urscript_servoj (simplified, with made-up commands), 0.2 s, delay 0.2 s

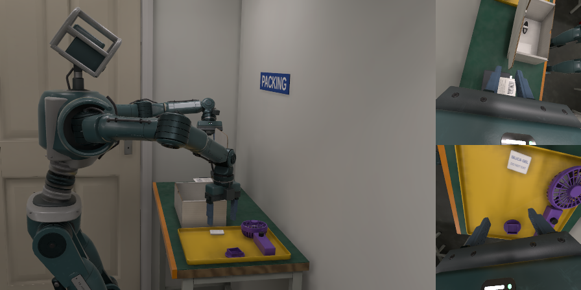R joints 99 52 -120 99 -87 66 -61, 464 -284 97, 0 1 -100, 97 26 0, 82. L joints 86 34 -76 44 114 -95 -86, 597 247 239, -9 -56 -82, -99 14 1, 30. Torso joints 424. Base. Camera -26 -1606 594, 33 93 -17, 94 -33 3
right: servoj([1.7332, 0.9154, -2.0949, 1.7201, -1.5184, 1.1582, -1.0660])
right: rq_move(66)
left: servoj([1.5004, 0.6010, -1.3333, 0.7642, 1.9959, -1.6500, -1.5033])
left: rq_move(184)
set_torso([0.424])
set_base([0.000, 0.000, 0.0000])

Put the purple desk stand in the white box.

right: servoj([1.6388, 0.9882, -2.0930, 1.5352, -1.5029, 1.1055, -1.4202])
